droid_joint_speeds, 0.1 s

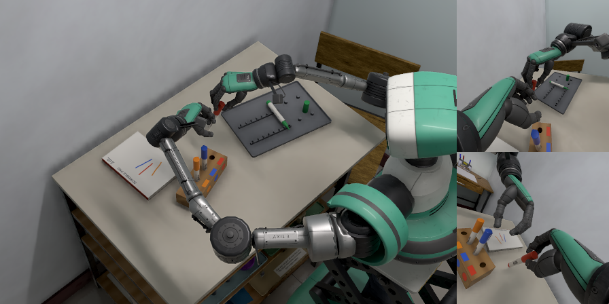R joints 73 17 -53 88 50 -53 12, 620 98 192, 27 33 -91, 63 65 42, 9, tips 16 35 124, 25 60 126, 6 58 124, -10 43 56, -22 42 51. L joints 88 52 -68 72 130 -72 -27, 579 184 205, -28 -48 -83, -65 73 -20, 25, tips 15 -27 124, 21 -67 125, 4 -67 126, -13 -68 122, -27 -69 110. Torso joints 204. Base. Camera -145 918 1486, 39 -44 -80, -72 -69 3

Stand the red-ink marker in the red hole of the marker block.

[0.43, -0.62, -0.25, -0.51, -0.25, -0.52, 0.21, 1.00, 0.000, 0.000, 0.000, 0.000, 0.000, 0.000, 0.000, 0.000, 0.000, 0.000, 0.000, 0.000, 0.000, 0.000, 0.000, -0.14, 0.41, 0.20, 0.15, 0.10, -0.49, -0.68, 0.74, 0.000, 0.000, 0.000, 0.000, 0.000, 0.000, 0.000, 0.000, 0.000, 0.000, 0.000, 0.000, 0.000, 0.000, 0.000, 0.000, 0.000, 0.000, 0.00]
